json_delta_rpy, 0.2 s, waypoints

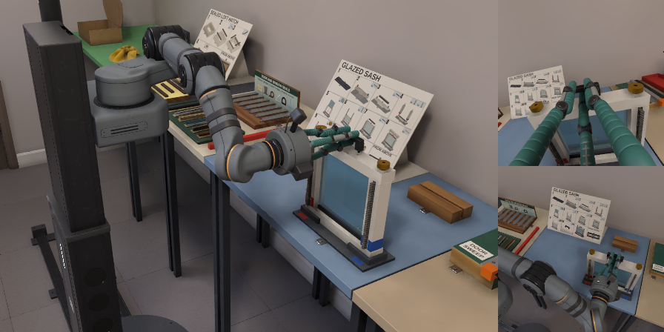R 457 -418 280, 100 0 0, 0 -87 50, 19. Base. Camera -294 -1278 769, 44 77 -45, 87 -49 1

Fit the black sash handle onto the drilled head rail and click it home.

{"arm": {"position": {"x": -0.2, "y": 0.0, "z": -6.2}, "grip": 0.00}, "base": {"forward": 0.0, "left": -0.2, "turn_left": 0.0}}
